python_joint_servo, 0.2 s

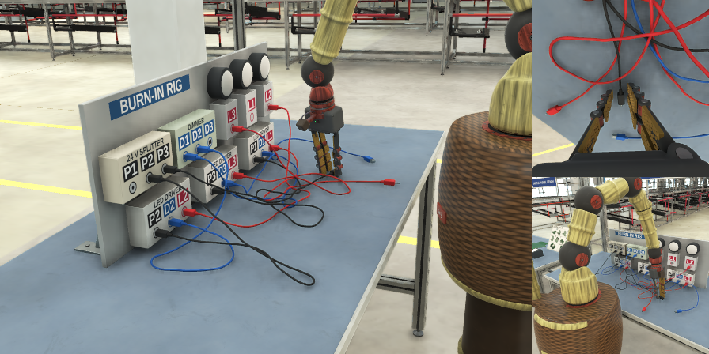R joints 36 24 41 94 -29 26 126, 402 -339 25, -14 -15 -98, 71 -70 1, 30. Torso joints 275. Camera 572 1162 558, 1 -94 -35, -100 1 -4
arm.servo_j([0.625, 0.426, 0.708, 1.633, -0.503, 0.447, 2.192])
arm.gripper.move(0.030)
torso.move(0.275)

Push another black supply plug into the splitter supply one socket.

arm.servo_j([0.626, 0.429, 0.709, 1.631, -0.504, 0.446, 2.192])
arm.gripper.move(0.000)
